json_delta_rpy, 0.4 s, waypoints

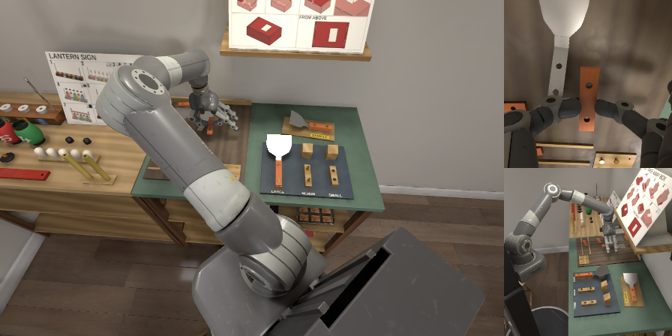R 652 -200 64, -2 -4 -100, -63 -78 5, 15, tips 0 -20 158, 30 111 167, 0 18 160, -30 113 166. Base. Head -40 56. Camera -5 112 771, 43 -36 -83, -64 -77 0

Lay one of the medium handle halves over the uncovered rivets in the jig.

{"arm": {"position": {"x": -89.4, "y": 3.9, "z": 20.1}, "rotation": {"roll": 0.0, "pitch": 0.4, "yaw": -0.6}, "grip": 0.00, "thumb": {"thumb_x": 0.0, "thumb_y": 2.0, "thumb_z": -1.0}, "index": {"index_x": 0.0, "index_y": 0.2, "index_z": -0.1}, "middle": {"middle_x": 0.0, "middle_y": -2.2, "middle_z": -1.0}, "ring": {"ring_x": 0.0, "ring_y": -2.0, "ring_z": 1.4}}}
